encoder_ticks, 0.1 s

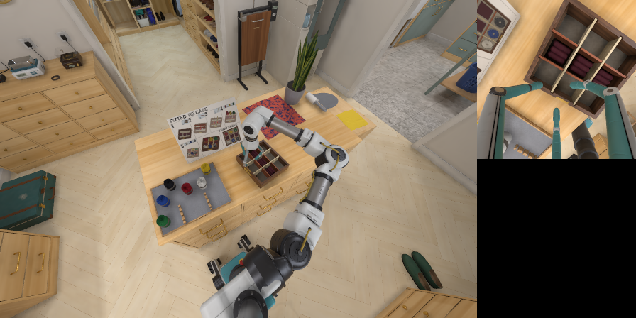R joints 115 71 -98 98 -84 98 24, 501 -376 107, 1 -1 -100, -100 -5 -1, 68, tips 0 -40 199, 34 20 199, -35 20 199. Torso joints 274. Camera 123 -49 923, 43 -29 -85, -56 -83 0
3351,2860,931,3165,1094,3166,2321,68,0,-40,199,34,20,199,-35,20,199,274

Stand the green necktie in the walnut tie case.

3341,2787,945,3215,1120,3153,2446,68,0,-41,199,35,20,199,-35,21,199,274
